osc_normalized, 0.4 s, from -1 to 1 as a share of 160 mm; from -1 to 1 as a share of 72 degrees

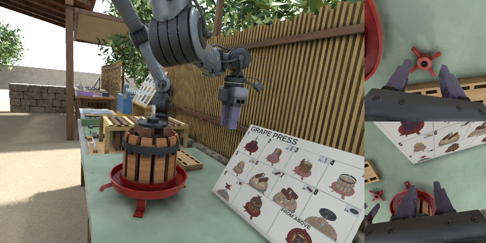R 420 -110 279, 0 0 -100, -14 -99 0, 34. L 316 218 91, 0 0 -100, 35 94 0, 58. Base. Camera -52 -630 396, 49 86 -18, 87 -48 9

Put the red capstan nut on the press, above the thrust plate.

[0.000, 0.000, 0.000, 0.000, 0.000, 0.000, 0.27, 0.085, -0.028, -0.125, 0.000, 0.000, 0.000, -0.35, 0.000, 0.000, 0.000]
